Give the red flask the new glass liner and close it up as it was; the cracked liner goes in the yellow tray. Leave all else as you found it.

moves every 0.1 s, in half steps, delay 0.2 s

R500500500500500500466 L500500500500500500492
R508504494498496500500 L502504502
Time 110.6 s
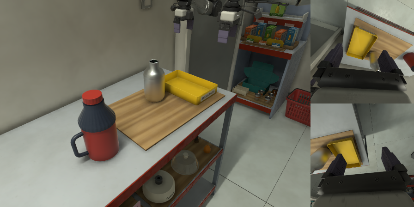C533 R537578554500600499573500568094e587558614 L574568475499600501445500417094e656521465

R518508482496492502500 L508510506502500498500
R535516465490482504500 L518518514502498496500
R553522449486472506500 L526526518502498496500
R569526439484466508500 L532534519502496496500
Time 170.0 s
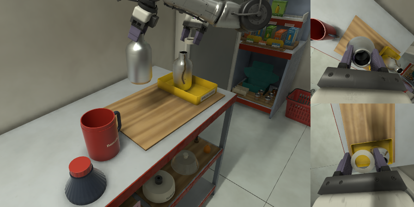C533 R530572475467588466429500570056e548545568 L476555441458590515534500594046e571537429

B564529503
B564528503
B563527503
B559526503
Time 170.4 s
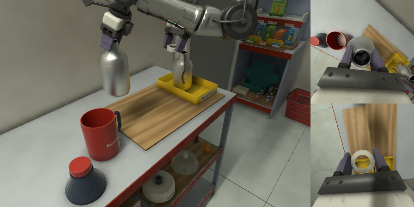C533 R508572449468588466428500569056e526545545 L453555415458590515533500595046e551537406

B555524503
B551522503
B546520502
B541517502
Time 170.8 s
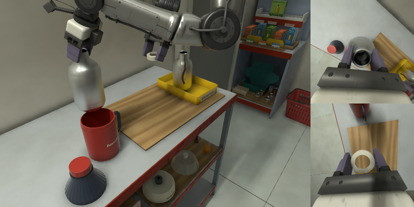C533 R492572431468588466428500569056e508545525 L438555396458590514532500595046e534537386

B534514501
B527511501
B519508501
B512505501
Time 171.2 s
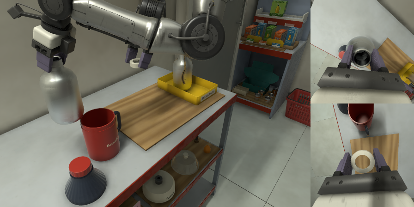C533 R479572416468588466427500568056e496545513 L425555381458590514531500595046e523537374

hold
hold
hold
hold
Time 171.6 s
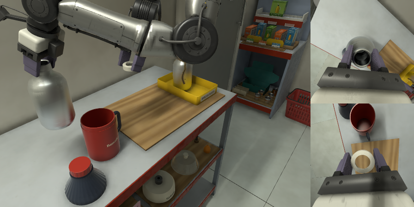C533 R476572414468588466427500568056e494545511 L423555379458590514531500595046e521537372

hold
hold
hold
hold
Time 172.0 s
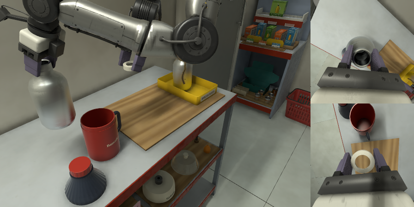C533 R477572414468588466427500568056e494545511 L423555379458590514531500595046e521537372

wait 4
L514496506500502500500
L532492516500506500500
L558488527500510500500
L577484537500514500500
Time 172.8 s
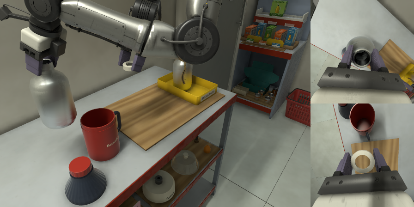C533 R477572414468588466427500568056e494545511 L426555381458590515533500594046e523538372

L585486543500516500500
L581492539502516500500
L560510529502512500500
L538530517500508500500
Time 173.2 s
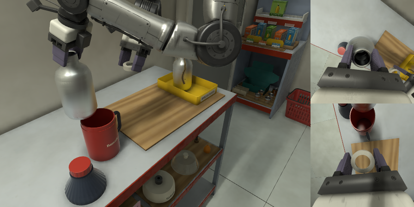C533 R477572414468588466427500568056e494545511 L443552389460589519543500590046e538540372

L518546510
L506554502e522500502
L500560500
L500564500
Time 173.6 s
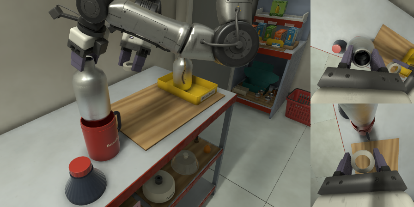C533 R477572414468588466427500568056e494545511 L448563391460589521546500589046e545540373

L500570502
L502572500
L500572498
L500570498500500500500
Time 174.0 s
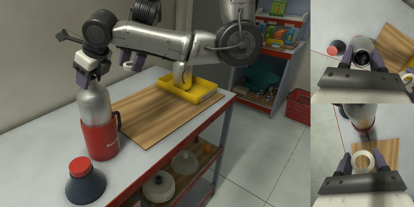C533 R477572414468588466427500568056e494545511 L448576391460589521546500589046e548541376

L500556500e500502504
L502542500
L502530498
L502520500
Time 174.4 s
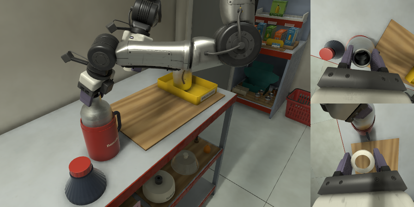C533 R477572414468588466427500568056e494545511 L448590391460589521546500589046e548541378

L500514500
L500514500
L500510500
L500506500500500500526
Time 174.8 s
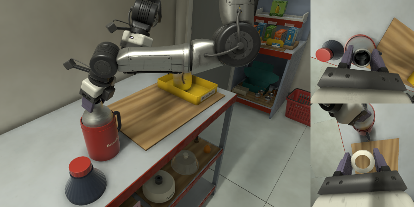C533 R477572414468588466427500568056e494545511 L448593391460589521546500589046e548542378

L500504500
hold
hold
hold
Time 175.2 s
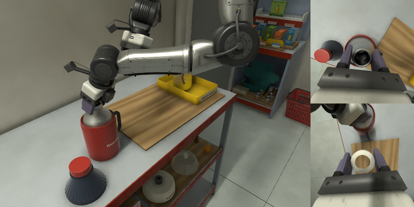C533 R477572414468588466427500568056e494545511 L448594391460589521546500589059e548542379

hold
L500498498
L504486496
L510470492
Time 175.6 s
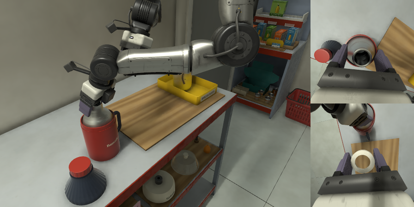C533 R477572414468588466427500568056e494545511 L448594391460589521546500589072e548542379

L516452480496504498500
R498500498 L515440464494510496514
R488502488500498500500 L505446442488516492500e489478436
R476504476500494500500 L495464424482524488500
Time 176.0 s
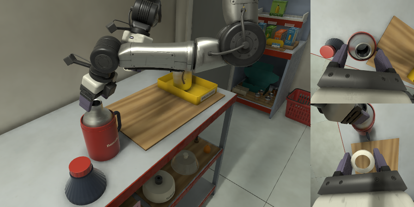C533 R476572414468588466427500568056e494545511 L451585387462590520549501587072e550540374

R457506459500490500500 L483484410478532484500
R441510447500486500500 L477502406478536480500
R431512437500484500500 L473520406478538478500
R427514433500484500500 L475536414480542478500
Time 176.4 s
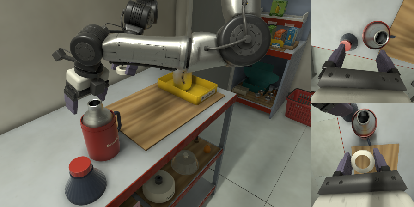C533 R468574406470588464422500563056e487544504 L448581369476596513568507573086e541534358

R429516435500484500500 L483558434482542480500
R435520441500486500500 L489572452484538482500
R451526457500488500500e455484463 L496576474488532484500
R468530471498492500500 L500568486492526488500
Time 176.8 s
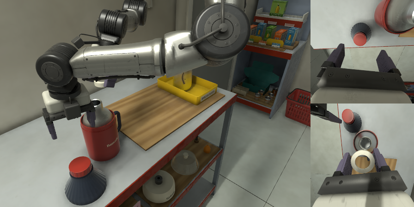C533 R452578391475589461415500553056e475541491 L444594353495600503589503546086e527529352

R484524486 L502546498496516494500
R496516496 L502524500498506498500
hold
R500502500 L498502502500500500500
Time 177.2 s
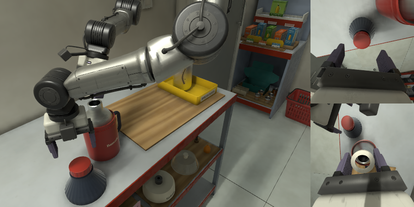C533 R448583388476588459414500551056e471540488 L444603352500600500593500537086e521529354

L500500500
hold
hold
hold
hold
